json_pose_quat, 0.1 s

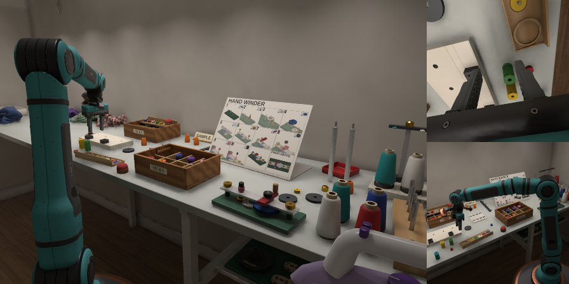R 287 625 920, -5 13 -99, -93 -36 0, 48. Base. Camera 62 -814 1220, 51 82 -26, 85 -53 -1
{"arm": {"position": [0.287, 0.625, 0.920], "rotation": [0.039, -0.821, 0.566, 0.056], "gripper": 0.048}, "base": [0.000, 0.000, 0.000]}

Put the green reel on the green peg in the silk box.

{"arm": {"position": [0.257, 0.678, 0.901], "rotation": [0.009, -0.823, 0.567, 0.011]}}
